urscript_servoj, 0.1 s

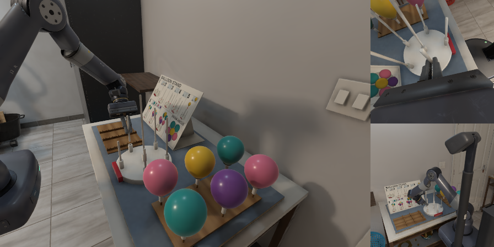R joints -32 53 78 -36 81 140, 485 112 977, -3 -70 -71, -100 3 1, 6. Torso joints 578. Base. Camera 321 -549 1340, 50 74 -45, 84 -54 5
servoj([-0.5566, 0.9202, 1.3602, -0.6321, 1.4051, 2.4425])
rq_move(242)
set_torso([0.578])
set_base([0.000, 0.000, 0.0000])

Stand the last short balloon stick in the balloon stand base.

servoj([-0.5565, 0.9297, 1.3642, -0.6330, 1.3873, 2.4538])
rq_move(255)
set_base([0.000, 0.000, 0.0006])
